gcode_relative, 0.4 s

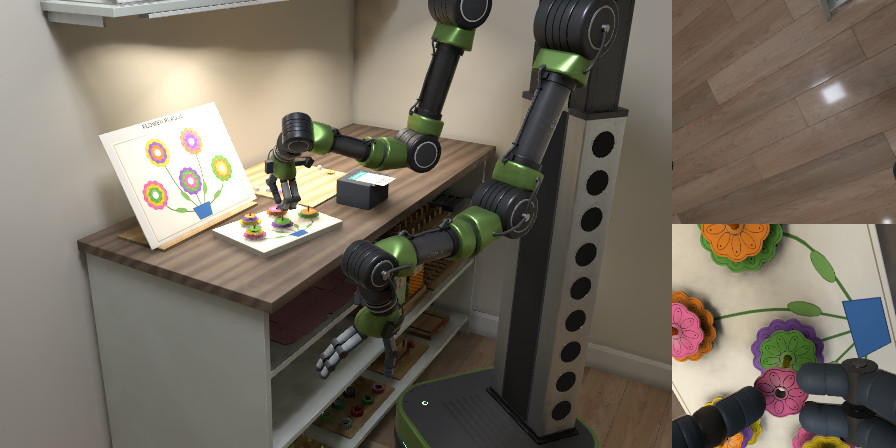R 537 -262 876, 1 -9 -100, -20 98 -9, 16, tips 0 -18 129, 12 15 131, -12 15 130. L 566 327 765, 32 -11 -94, -95 -7 -31, 126, tips 0 75 145, 12 -74 147, -12 -74 147. Base. Camera 1011 1373 1538, -33 -86 -39, -94 35 1

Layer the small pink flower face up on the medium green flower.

T1 G91 G1 X-1.2 Y-0.3 Z-13.1 A0.0 B0.0 C0.0 S12.3
T1 M100 (thumb) 0.0 -1.1 0.2
T1 M100 (middle) 0.0 1.7 0.8
